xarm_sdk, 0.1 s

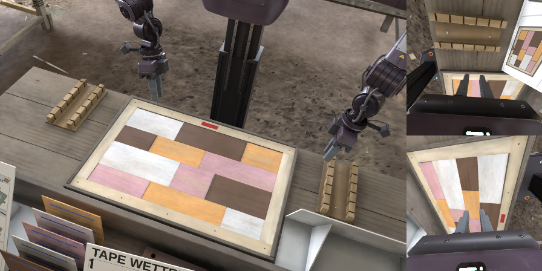R 372 -163 164, 25 25 -94, -97 0 -26, 24. L 384 387 147, 9 -17 -98, 100 -1 9, 24. Base. Camera 1226 204 979, -67 -16 -73, -32 94 9
right.set_servo_cartesian([372.0, -163.3, 164.3, -164.6, 13.9, -86.3])
right.set_gripper_position(186)
left.set_servo_cartesian([383.6, 386.9, 147.2, 174.9, 9.9, 88.8])
left.set_gripper_position(184)
base.move(0.0, 0.0, 0.0)

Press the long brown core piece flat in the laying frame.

right.set_servo_cartesian([380.7, -190.8, 178.0, -167.2, 13.6, -86.9])
left.set_servo_cartesian([383.3, 386.6, 147.4, 174.9, 9.8, 88.8])
base.move(-0.1, -0.1, 0.0)
